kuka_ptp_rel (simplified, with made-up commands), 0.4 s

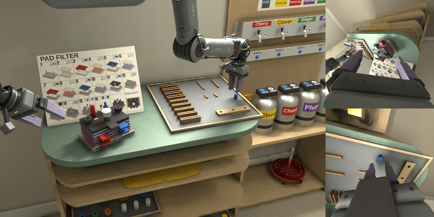R joints 3 3 50 76 0 -81 7, 300 -560 67, 0 0 -100, -84 -54 0, 31. L joints -51 63 -90 117 57 11 30, -139 175 244, 41 -54 -73, 35 83 -43, 94. Torso joints 737. Base. Camera -954 -77 735, 85 -9 -51, -12 -99 -1

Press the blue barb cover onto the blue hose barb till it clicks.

R: PTP_REL {A1 1.09, A2 1.52, A3 1.06, A4 -3.30, A5 -0.38, A6 1.36, A7 -0.44}
L: PTP_REL {A1 0.02, A2 -0.05, A3 0.00, A4 0.00, A5 -0.03, A6 -0.03, A7 -0.03}
